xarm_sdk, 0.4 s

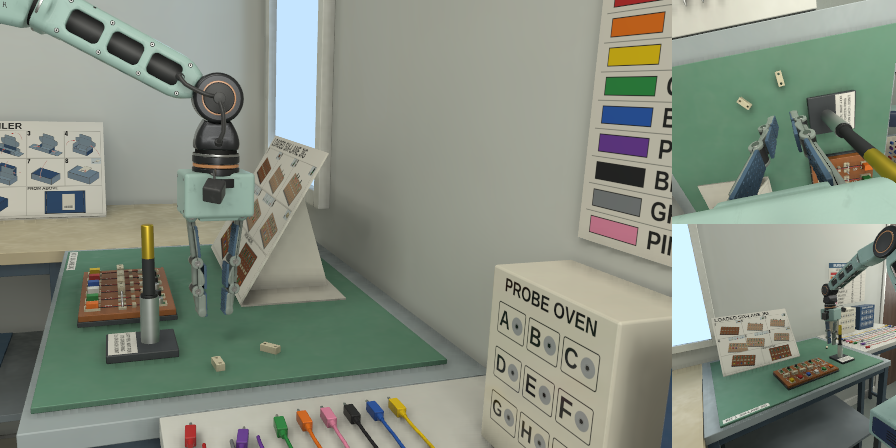R 528 -91 82, -2 -1 -100, -100 -9 2, 24. Base. Camera 396 -974 374, 33 92 -20, 94 -33 3
arm.set_servo_cartesian([527.5, -91.4, 82.4, 178.8, -0.4, -84.9])
arm.set_gripper_position(145)
base.move(0.0, 0.0, 0.0)

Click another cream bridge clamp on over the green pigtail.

arm.set_servo_cartesian([522.2, -156.3, 57.4, 179.9, -0.2, -84.4])
